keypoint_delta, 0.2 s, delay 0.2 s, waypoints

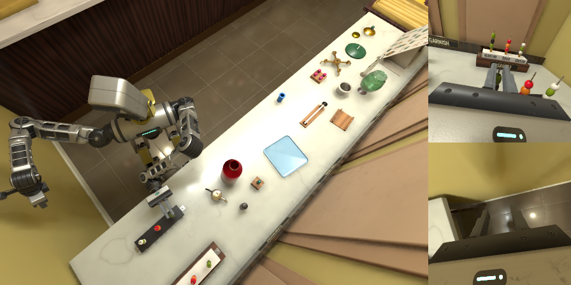R -726 935 95, -30 91 -27, -67 0 74, 45. L -165 960 40, 57 0 -82, -82 0 -57, 14. Base. Camera 1905, 3 92 38, 100 -4 0

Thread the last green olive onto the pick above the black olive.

R500500500 L480468530497544503497544503 B500500500
